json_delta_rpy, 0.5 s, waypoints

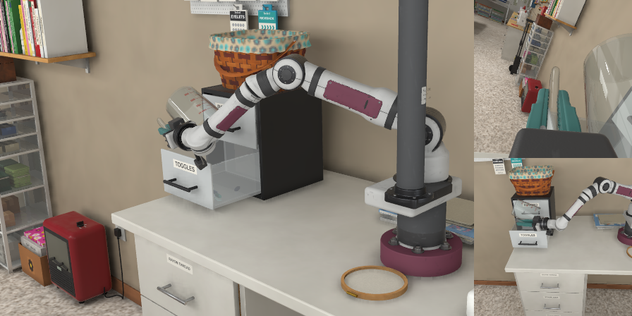R 687 169 221, 97 -25 -8, -21 -93 29, 10. Camera -765 1143 636, 74 -62 -28, -65 -75 -5

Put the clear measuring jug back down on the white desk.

{"arm": {"position": {"x": -59.7, "y": 10.0, "z": -12.8}, "rotation": {"roll": -1.5, "pitch": 13.6, "yaw": -2.7}, "grip": 0.00}}
